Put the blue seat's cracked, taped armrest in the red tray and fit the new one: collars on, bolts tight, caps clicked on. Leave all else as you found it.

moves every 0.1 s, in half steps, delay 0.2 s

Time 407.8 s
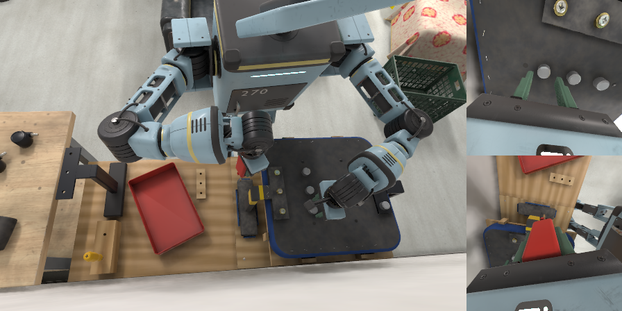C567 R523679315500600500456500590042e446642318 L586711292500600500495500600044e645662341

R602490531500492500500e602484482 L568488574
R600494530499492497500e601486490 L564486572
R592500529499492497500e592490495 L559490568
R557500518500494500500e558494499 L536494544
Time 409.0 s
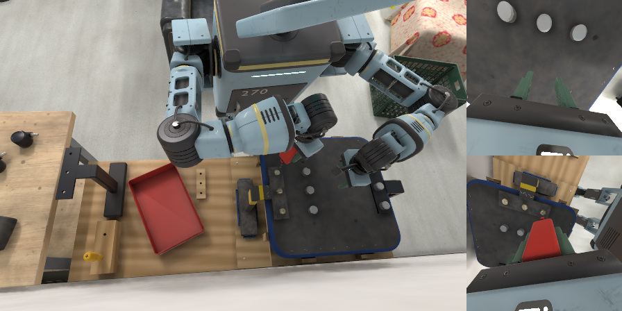C567 R555677324500600500447500585042e480635312 L606707315500600500495500600044e668659361

hold
R502498501
hold
R501506498
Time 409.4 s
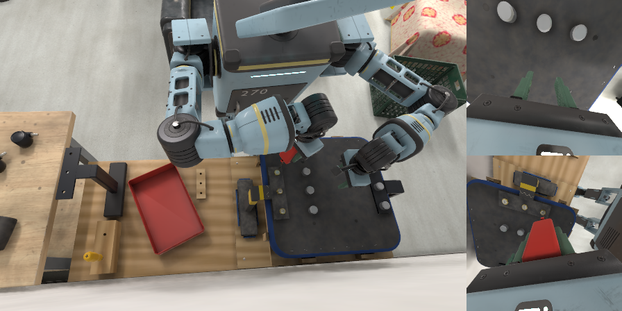C567 R555677325500600500447500585042e481635312 L606707315500600500495500600044e668659361

R500518494
R499528491
R500530496
R500522500
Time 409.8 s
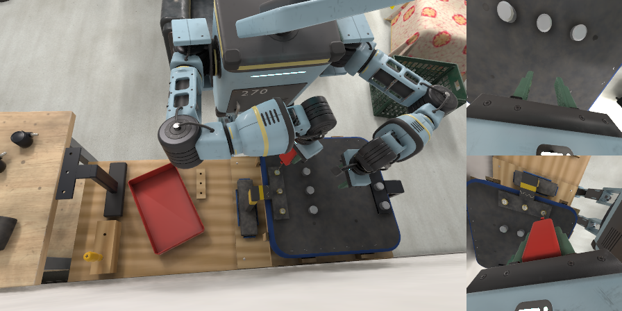C567 R556679324500600500447500585042e481636312 L606707315500600500495500600044e668659361

hold
hold
hold
hold
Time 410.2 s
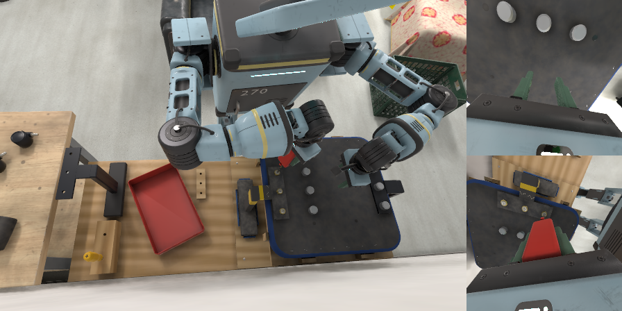C567 R555682323500600499448500585042e480638312 L606707315500600500495500600044e668659361

hold
hold
hold
hold
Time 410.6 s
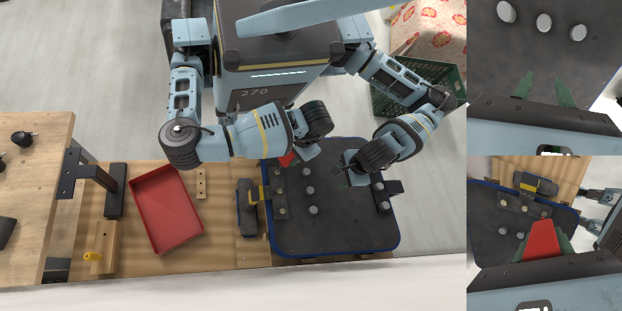C567 R555682323499600499448500585042e481638312 L606707315500600500495500600044e668659361

hold
R500512500
hold
hold
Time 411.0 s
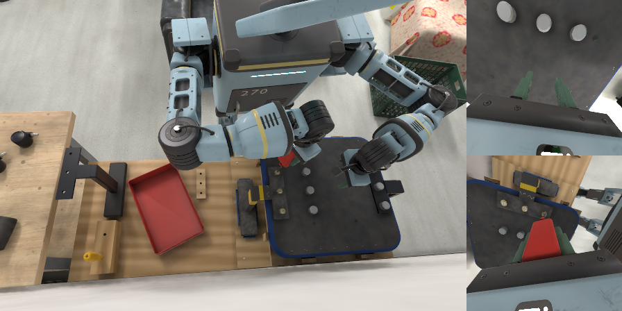C567 R555682323499600499448500585042e481638312 L606707315500600500495500600044e668659361

hold
hold
hold
R501514498
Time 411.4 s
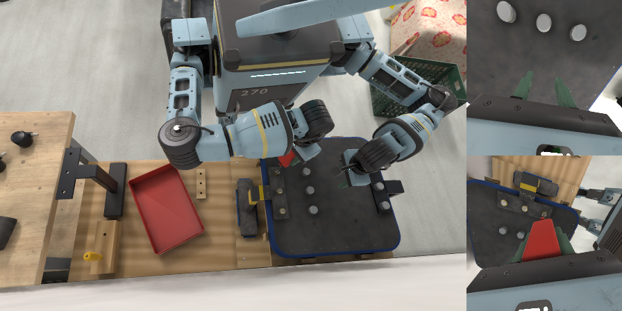C567 R555681323500600499448500585042e480638312 L606707315500600500495500600044e668659361

hold
R500514500
hold
hold
